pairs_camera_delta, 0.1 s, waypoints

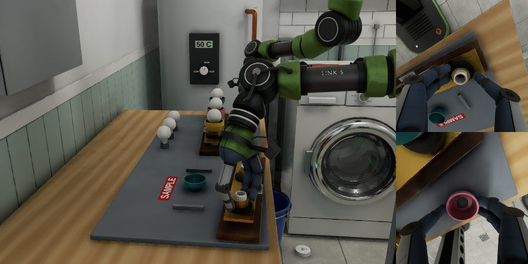R 181 -57 1459, 1 94 33, 56 -28 78, 54, tips 0 -36 145, 12 35 147, -12 35 147. L 84 133 805, 4 95 31, -67 26 -70, 42, tips 0 30 146, 12 -29 147, -12 -29 146. Base. Camera 470, -1 -94 -33

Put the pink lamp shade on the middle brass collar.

R: position x=+0 y=-1 z=+0 rotation rx=+0.4 ry=-0.3 rz=+0.1 grip=-15 thumb thumb_x=+0 thumb_y=+1 thumb_z=+0 index index_x=+0 index_y=-1 index_z=+0 middle middle_x=+0 middle_y=-3 middle_z=+0 | L: position x=+1 y=-1 z=+0 grip=-1 thumb thumb_x=+0 thumb_y=+0 thumb_z=+0 index index_x=+0 index_y=-1 index_z=+0 middle middle_x=+0 middle_y=+0 middle_z=+0 | base forward=+0 left=+0 turn_left=+0.0
